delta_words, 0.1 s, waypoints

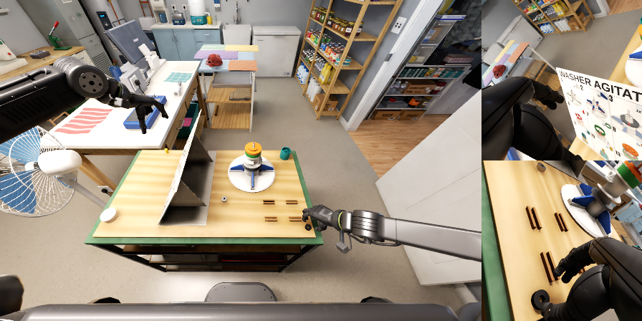R 264 609 219, 0 100 0, -64 -1 77, 33, tips 13 17 104, 20 62 106, 5 62 105, -8 34 56, -18 33 50. L -283 315 442, 1 100 1, -42 1 -91, 80, tips 12 7 104, 20 -86 105, 6 -85 105, -8 -34 55, -18 -33 50. Base. Head 0 49. Camera 668, 0 75 66, 100 0 0

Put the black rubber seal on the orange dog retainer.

R right 1 down 2 close 1t500500500i500500500m500500500r500500500l501500500 L right 0 tipaway 0 close 1t500499500i500501500m499499501r500500500l500500500 B500500500 E500500
